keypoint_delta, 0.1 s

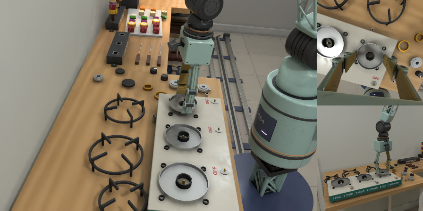R 133 643 935, -5 100 0, -12 0 99, 95. Base. Camera 743, 4 59 81, 100 -7 0

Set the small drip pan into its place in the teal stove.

R501505500499500508501500493
